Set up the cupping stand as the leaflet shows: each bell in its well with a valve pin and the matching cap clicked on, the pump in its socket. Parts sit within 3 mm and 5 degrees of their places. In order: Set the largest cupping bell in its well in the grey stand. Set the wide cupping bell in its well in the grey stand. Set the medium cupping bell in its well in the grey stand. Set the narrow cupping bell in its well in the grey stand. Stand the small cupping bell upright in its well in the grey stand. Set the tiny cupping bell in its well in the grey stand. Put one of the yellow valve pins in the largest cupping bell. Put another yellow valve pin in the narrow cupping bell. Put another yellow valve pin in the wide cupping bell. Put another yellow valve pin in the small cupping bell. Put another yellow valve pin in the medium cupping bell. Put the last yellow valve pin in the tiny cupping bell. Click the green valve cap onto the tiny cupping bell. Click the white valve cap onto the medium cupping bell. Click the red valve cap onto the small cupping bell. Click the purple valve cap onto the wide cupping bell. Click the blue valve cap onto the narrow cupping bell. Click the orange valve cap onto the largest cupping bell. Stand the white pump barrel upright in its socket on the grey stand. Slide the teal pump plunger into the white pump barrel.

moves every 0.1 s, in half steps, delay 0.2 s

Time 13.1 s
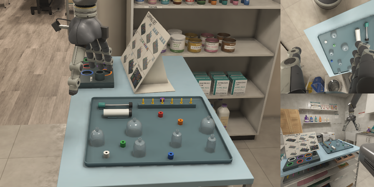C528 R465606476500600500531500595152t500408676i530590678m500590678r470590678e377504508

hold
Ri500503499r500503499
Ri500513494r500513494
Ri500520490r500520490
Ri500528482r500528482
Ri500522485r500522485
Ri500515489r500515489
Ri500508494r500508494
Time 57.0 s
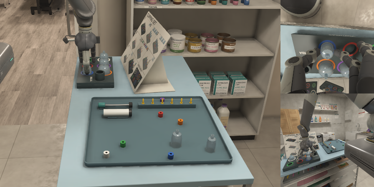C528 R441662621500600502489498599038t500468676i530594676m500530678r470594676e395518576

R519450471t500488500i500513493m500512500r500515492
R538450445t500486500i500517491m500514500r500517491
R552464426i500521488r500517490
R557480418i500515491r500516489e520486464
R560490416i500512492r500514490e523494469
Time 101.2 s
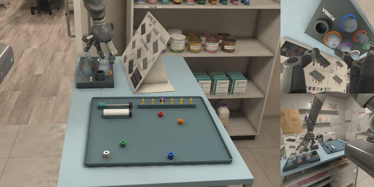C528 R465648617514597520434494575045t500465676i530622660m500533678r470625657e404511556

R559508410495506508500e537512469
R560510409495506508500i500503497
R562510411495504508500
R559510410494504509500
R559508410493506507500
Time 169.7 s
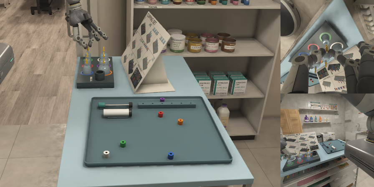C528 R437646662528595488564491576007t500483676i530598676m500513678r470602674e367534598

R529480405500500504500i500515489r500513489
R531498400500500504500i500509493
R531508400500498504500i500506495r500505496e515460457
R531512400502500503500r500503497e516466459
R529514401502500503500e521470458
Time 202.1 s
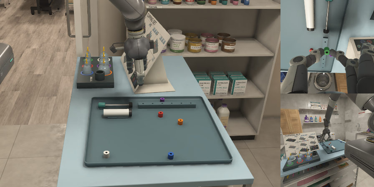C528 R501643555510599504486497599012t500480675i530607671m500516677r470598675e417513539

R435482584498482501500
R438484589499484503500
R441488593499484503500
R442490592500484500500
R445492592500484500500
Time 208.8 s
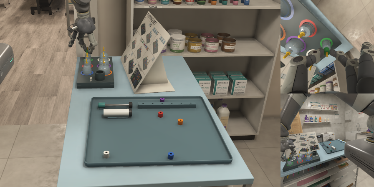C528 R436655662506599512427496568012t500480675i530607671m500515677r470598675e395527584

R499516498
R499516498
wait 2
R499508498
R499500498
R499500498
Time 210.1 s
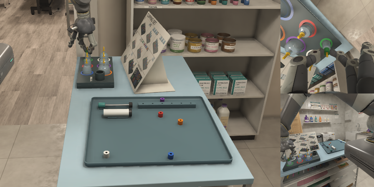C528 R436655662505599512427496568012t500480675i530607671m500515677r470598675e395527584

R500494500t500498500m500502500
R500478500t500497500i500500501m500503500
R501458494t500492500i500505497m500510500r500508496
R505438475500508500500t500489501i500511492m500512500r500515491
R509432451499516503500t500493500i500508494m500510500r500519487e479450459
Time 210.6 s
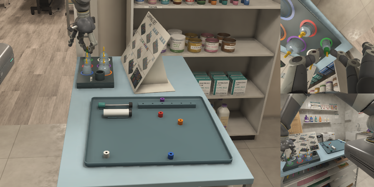C528 R436653662505599512427496569018t500477675i530607670m500518678r470598675e395526583

R516448425499520503500t500496500m500505500r500515489
R519474407499522503500t500499500i500505496r500511491
R522494398499522503500r500508493
R523504395497520502500i500505496
R521510396497520502500i500505496r500504497
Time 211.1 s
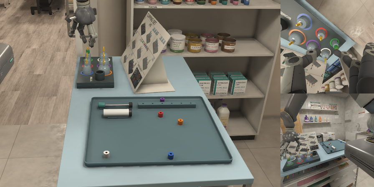C528 R440639646506599512438494578038t500468675i530614666m500530678r470619662e391513571

R521512399499520503500i500505496
R522512398499522503500i500505496
R521512396497522502500i500505495
R521512399497520502500i500504496e499486469
R522514398499520503500i500504496e501488468
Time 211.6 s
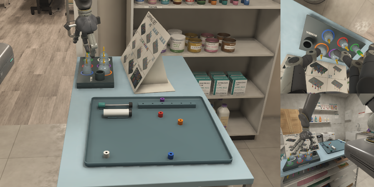C528 R446642617506599510455494589038t500468675i530621661m500530678r470625657e392506558

R522512398499520503500
R521512396497520502500
R522512398498522501500
R521514396499522503500
R521514396499520503500
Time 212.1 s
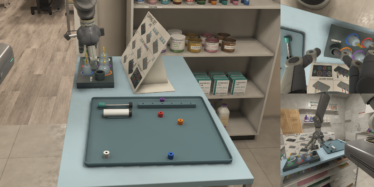C528 R451645592506600508472494596038t500468675i530621661m500530678r470625657e393502548

R521512399498520501500
R521512399497520502500
R522512398497522502500
R524514397498522501500
R521514396499520503500e523504476
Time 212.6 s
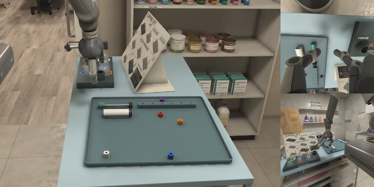C528 R458649560505600506494494600038t500468675i530621660m500530678r470625657e397501538

R520512397499520503500
R521512399498522501500
R521514396498522501500
R522512398498520501500
R522512398498520501500
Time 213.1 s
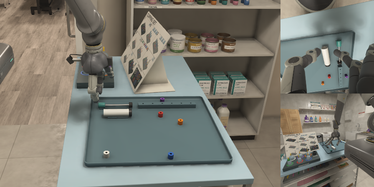C528 R464652532504600505514495599038t500468675i530621660m500530678r470625657e404503530

R522512398498520501500
R522512398498520501500
R521514396499522503500e534522468
R520514397499522503500
R521514399498520501500
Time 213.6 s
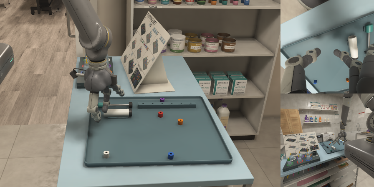C528 R470656506503600504532495595038t500468675i530621660m500530678r470625657e413507519

R520518402498520501500
R520522409498520501500
R515524431498516501500
R510522456498510501500
R503512479
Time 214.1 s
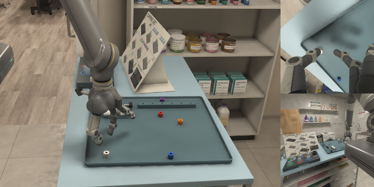C528 R476661476501600503552497585038t500468675i530621660m500530678r470625657e423516508

R501504494499502498500
hold
hold
R501510502t500503500i500504496m500496500
R499522503t500504500m500495500
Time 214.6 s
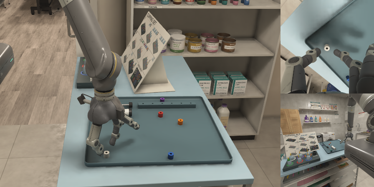C528 R478664469501600502556497583038t500468675i530621660m500530678r470625657e426519505

R501524502
R500522500t500504500i500504496m500495500
R500516500t500504500m500495500
R500510500t500504500m500495500
Rt500504500m500495500
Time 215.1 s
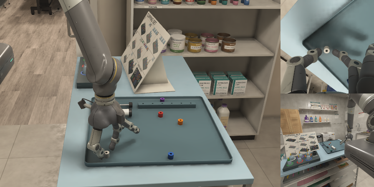C528 R478669470501600502556498583029t500472675i530620661m500525678r470625657e428522504

R498502501t500504500m500495500
Rt500504500m500495500
R500500500t500504500m500495500
Rt500501500m500499500
Rt500504499i500504497m500491497r500499501
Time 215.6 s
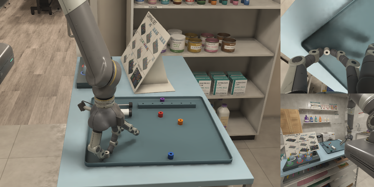C528 R478670470502600502556497583017t500477675i530620661m500518678r470625657e429522504

R501496502t500510496i500500499m500483492r500495504
R500482507t500515494i500496504m500476488r500491508e492488517
R497466521i500492506m500478490
R494460554t500516494i500492506m500478490r500492506
R492464584i500492506r500492506
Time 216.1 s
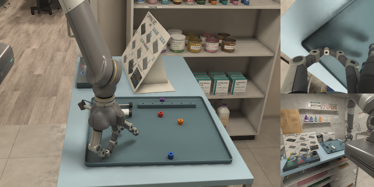C528 R478670470502600502556497583013t500479675i530620661m500515677r470622660e428521505

R491472601i500492505r500492506
R490478606i500492505r500492505
R488482607i500492505r500495503
R488484607i500492505r500498501e472482561
R489484609i500493504r500497502e472484561
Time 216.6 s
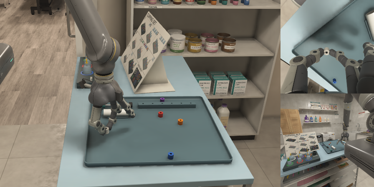C528 R476660490502600502556497583012t500479675i530608669m500515677r470610669e420513519

R489484609e471486554
R490484606e470488550
R490484606e469490548
R488484607e471492547
R489484609
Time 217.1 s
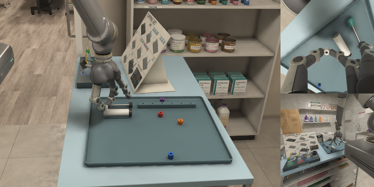C528 R472655523502600502556498583012t500479675i530599675m500515677r470603673e412508535

R491484608
R490484606500498500500
R489484609
R489484609
R488486607
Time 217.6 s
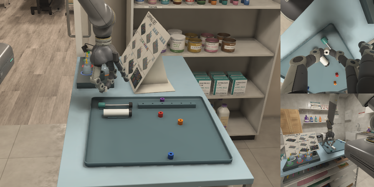C528 R469651553502600501556498583012t500479675i530599675m500515677r470603673e404507547

R490484606e478510543
R488484607e479512545
R489484609e482514542
R491484608e485514540
R490484606e486518542
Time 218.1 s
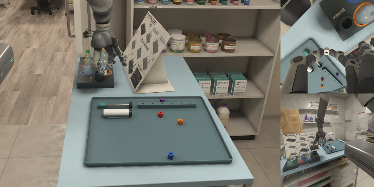C528 R466647580502600501556498583012t500479675i530599675m500515677r470603673e397509559

R488484607e488520541
R488484607e490524540
R490484606e491526541
R490486606e492530543
R488486607e495534544
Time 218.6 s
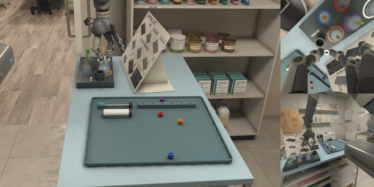C528 R463642613502600501556498583012t500479675i530599675m500515677r470603673e393514571

R489486609503498501500e498538544
R489486609
R490492606
R490506604
R491520594
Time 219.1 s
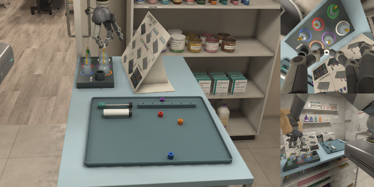C528 R460638643501600501555498583012t500479675i530599675m500515677r470603673e392525584

R494534561
R497540528
R500524507i500499500m500479491r500501499
R501506502
hold
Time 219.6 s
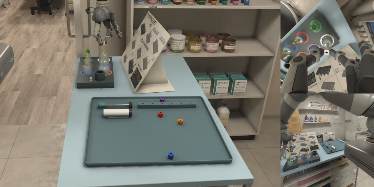C528 R457643663501600501555499583012t500479675i530599675m500515677r470603673e395540594

Ri500497501r500498501
hold
R500504500
R500510500r500497501
R500512500498500501500
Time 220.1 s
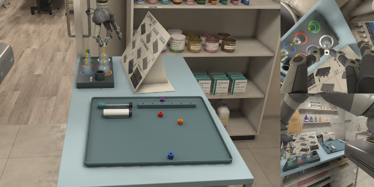C528 R457645664501600502555498583012t500480675i530595676m500515677r470602673e395540594

R502510499
R502510499r500496501
R500512500
R500512500r500496502
R500510500
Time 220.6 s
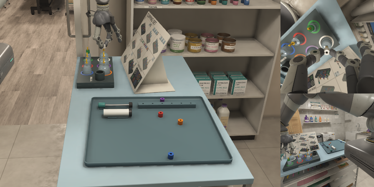C528 R457648664501600501555498583012t500480675i530595676m500515677r470598675e396542595

R499510498
R499510498
R499510498
R502510499
R502510499
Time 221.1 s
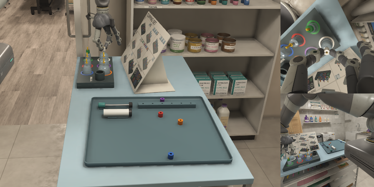C528 R457651664501600501555498583012t500480675i530595676m500515677r470595677e396543596

R500510500
R500508500
hold
hold
R499502498
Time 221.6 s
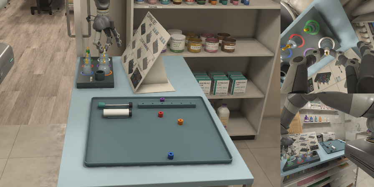C528 R457654664501600501555498583012t500480675i530595676m500515677r470594677e396545596

R499506498t500520491m500472487
R500510500m500471486
R500512500t500521491m500470486
R500516500
R499518498
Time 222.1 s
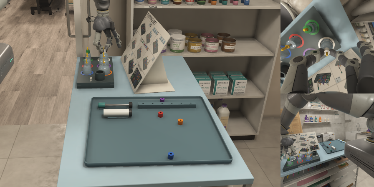C528 R458655664501600502555498583011t500480675i530595676m500515677r470594677e397545596

R499518498
R500520500
hold
R500518500t500519492m500468484
R500510500
R499502498
R499502498
